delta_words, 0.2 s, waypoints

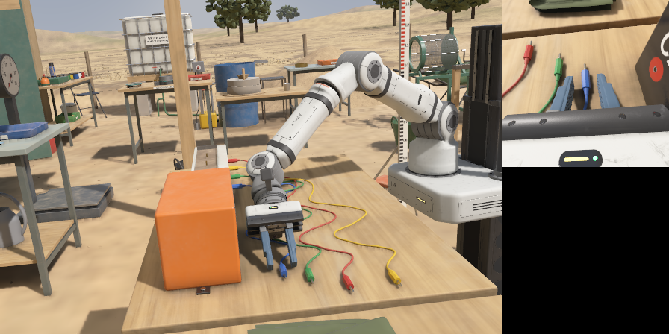R 27 412 792, 8 55 -83, -100 1 -8, 33. Camera 431, -2 27 96, 100 8 0

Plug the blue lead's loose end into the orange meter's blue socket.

R right 1 down 6 near 2 tipaway 0
